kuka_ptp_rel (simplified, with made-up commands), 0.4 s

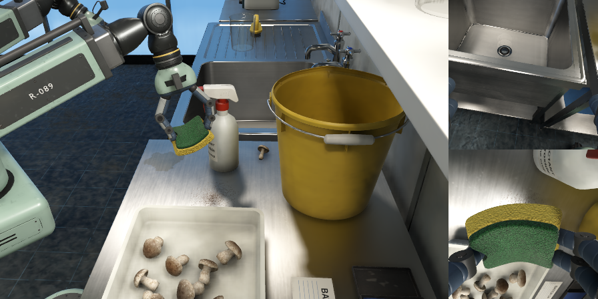R joints 8 106 15 -16 -99 12, 483 -299 1074, 8 -29 -95, 91 -38 19, 66, tips 0 -46 146, 12 37 147, -12 36 146. L joints 24 100 54 45 -80 28, 611 236 1103, 55 -51 -66, -63 -77 7, 126, tips 0 75 145, 12 -74 147, -12 -74 147. Torso joints 674. Camera 21 -968 1535, 54 65 -54, 76 -65 -3

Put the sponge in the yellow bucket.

R: PTP_REL {A1 6.00, A2 7.07, A3 35.4, A4 4.51, A5 2.71, A6 -1.09}
R: GRIP(51.1)
